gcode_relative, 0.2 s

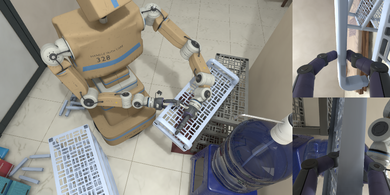R 498 183 662, 67 75 0, 0 0 100, 0, tips 0 3 139, 0 16 149. L 627 49 721, 32 -91 -26, -29 16 -94, 10, tips 0 13 146, 0 -13 146. Camera 872 -267 1588, -47 29 -83, 54 84 -1

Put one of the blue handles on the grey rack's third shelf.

T1 G91 G1 X0.0 Y0.0 Z0.0 A0.0 B0.0 C0.0 S0.1
T2 G91 G1 X1.9 Y6.5 Z27.3 A-0.1 B0.0 C0.5 S0.0
T2 M100 (thumb) 0.0 -4.9 -2.4
T2 M100 (index) 0.0 6.7 -3.0
